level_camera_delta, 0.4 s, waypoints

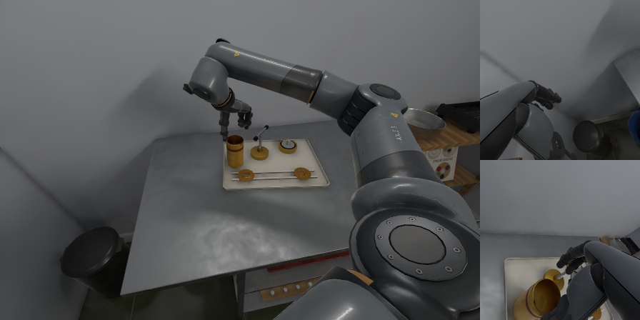R -16 360 541, 1 100 0, 65 -1 76, 77, tips 17 0 124, 28 93 125, 6 94 124, -13 40 66. L -448 204 251, 0 100 0, 53 0 -85, 96, tips 17 13 122, 29 -106 123, 6 -107 125, -18 -107 121. Base. Head -32 42. Camera 1331, 0 67 74, 100 0 0

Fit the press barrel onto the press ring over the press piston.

R498509499500500501499t500500500i500499500m500499500r500500500 L501500500 B500500500 E500500
